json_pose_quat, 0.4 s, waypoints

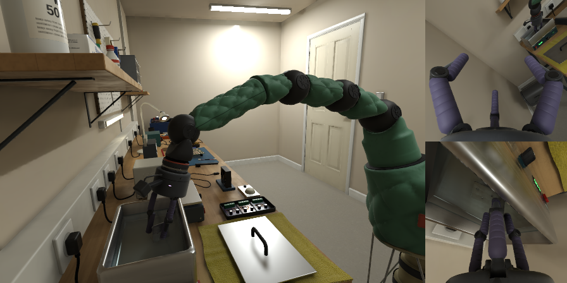R 649 -650 122, 30 -15 -94, -52 80 -29, 34. L 468 10 467, 61 -79 -7, -77 -56 -29, 102. Camera 975 -297 428, -84 -50 -21, -51 86 -4
{"right": {"position": [0.649, -0.650, 0.122], "rotation": [0.125, -0.293, 0.941, -0.117], "gripper": 0.034}, "left": {"position": [0.468, 0.010, 0.467], "rotation": [0.210, 0.602, -0.417, 0.648], "gripper": 0.102}}

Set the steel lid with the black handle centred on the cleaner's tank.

{"right": {"position": [0.634, -0.640, 0.176], "rotation": [0.096, -0.387, 0.907, -0.139]}, "left": {"rotation": [0.210, 0.602, -0.417, 0.649]}}
